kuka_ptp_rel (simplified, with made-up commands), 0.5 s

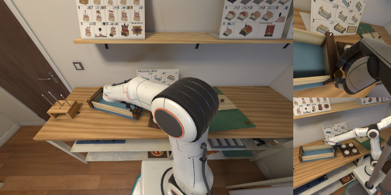R joints -44 14 109 -63 79 92, 512 251 1016, 0 -1 -100, 64 -76 0, 29, tips 21 41 177, 34 91 178, 9 92 177, -14 58 93, -30 56 83. Torso joints 544. Base. Head 0 44. Camera 23 158 1615, 72 0 -69, 0 -100 0

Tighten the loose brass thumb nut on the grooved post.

PTP_REL {A1 7.93, A2 -12.04, A3 15.40, A4 8.13, A5 -40.01, A6 -26.61}
SET_thumb({thumb_x 0.8, thumb_y 1.0, thumb_z 0.0})
SET_ring({ring_x 0.1, ring_y -1.1, ring_z 0.8})
